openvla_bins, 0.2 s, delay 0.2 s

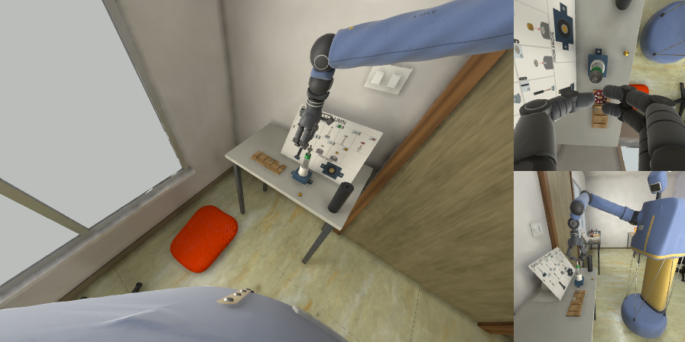R 216 -124 772, 0 67 74, -65 57 -51, 10, tips 0 -18 159, 15 14 160, -15 15 160. Base. Camera 717, 0 -67 -74

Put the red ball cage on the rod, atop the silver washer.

128 128 128 128 128 128 0 128 128 128 128 128 128 128 128 128 128 128 128
